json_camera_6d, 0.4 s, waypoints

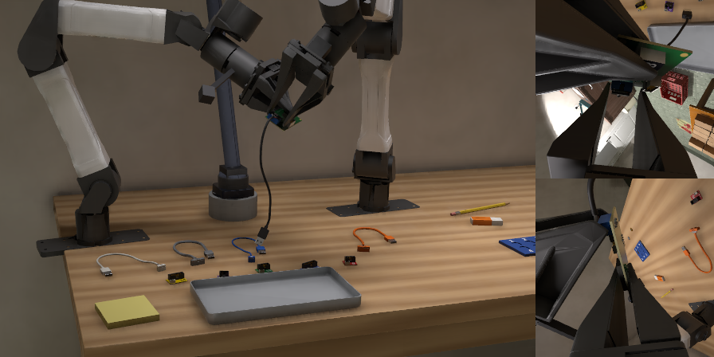R 33 -110 1355, 79 59 -16, -46 75 48, 9. L 19 -105 1309, -62 76 -21, 79 59 -17, 30. Camera 501, 2 -97 -26
{"right": {"position": [0.033, -0.110, 1.355], "rotation": [-0.407, 0.309, -0.860, -0.457, 0.746, 0.484], "gripper": 0.009}, "left": {"position": [0.019, -0.105, 1.309], "rotation": [0.005, 0.270, 0.963, 0.786, 0.594, -0.170], "gripper": 0.030}}

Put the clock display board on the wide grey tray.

{"right": {"position": [0.033, -0.109, 1.355], "rotation": [-0.406, 0.321, -0.856, -0.450, 0.745, 0.492], "gripper": 0.034}, "left": {"position": [0.017, -0.107, 1.309], "rotation": [0.005, 0.270, 0.963, 0.786, 0.594, -0.170], "gripper": 0.009}}
